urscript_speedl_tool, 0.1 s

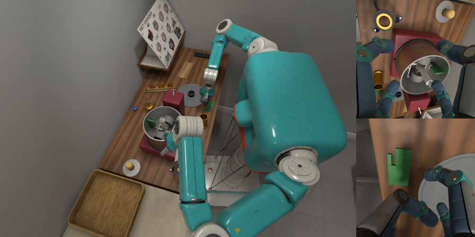R 125 969 726, -4 100 0, -52 -2 85, 18, tips 0 24 85, 23 0 123, 0 55 124, -23 0 123. L -56 685 286, -29 95 11, -77 -16 -62, 73, tips 0 43 123, 43 0 123, 0 -43 123, -43 0 123. Base. Camera 1885, -5 85 52, 100 5 0

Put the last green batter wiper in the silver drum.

speedl(in_tool([-0.010, -0.008, 0.006, -0.01, -0.04, 0.01]), a=5) # right
rq_move(217) # right
set_thumb([0.000, 0.000, 0.000]) # right
set_index([0.000, 0.000, 0.000]) # right
set_middle([0.000, 0.000, 0.000]) # right
set_ring([0.000, 0.000, 0.000]) # right
speedl(in_tool([0.000, 0.000, 0.000, 0.00, 0.00, 0.00]), a=5) # left
rq_move(108) # left
set_thumb([0.000, 0.000, 0.000]) # left
set_index([0.000, 0.000, 0.000]) # left
set_middle([0.000, 0.000, 0.000]) # left
set_ring([0.000, 0.000, 0.000]) # left
set_base([0.000, 0.000, 0.00])
